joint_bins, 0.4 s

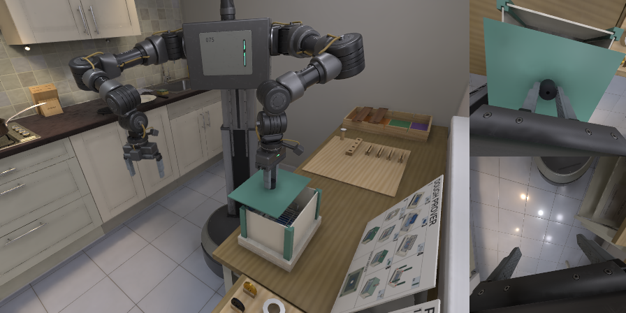R joints 81 36 -102 101 -74 -10 155, 491 -257 936, 0 0 -100, 0 100 0, 110. L joints 87 26 -109 95 -69 -4 40, 521 208 947, 0 0 -100, 89 -46 0, 31. Torso joints 859. Base. Camera 1212 241 1413, -86 -19 -47, -18 98 -6

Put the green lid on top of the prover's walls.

128 128 128 128 128 128 128 255 128 134 127 119 130 132 115 47 128 128 128 128
